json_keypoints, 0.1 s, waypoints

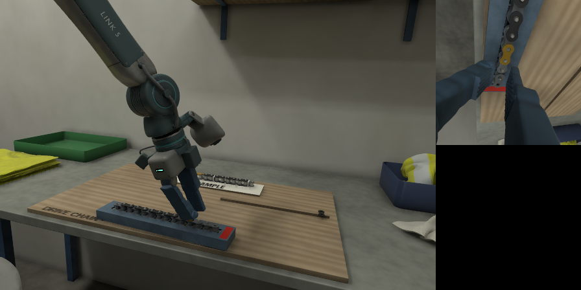R 320 -366 77, 17 -32 -93, 94 -24 25, 20. Base. Camera -247 -481 345, 97 13 -22, 14 -99 5
{"arm": {"points": [299.8, -328.1, 188.9, 301.0, -361.5, 71.9, 338.9, -371.1, 82.0]}, "base": [0.0, 0.0, 0.000]}

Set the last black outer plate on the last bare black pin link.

{"arm": {"points": [333.8, -385.3, 215.9, 327.5, -411.9, 96.9, 364.5, -433.8, 108.2]}, "base": [-0.2, 0.6, 0.000]}
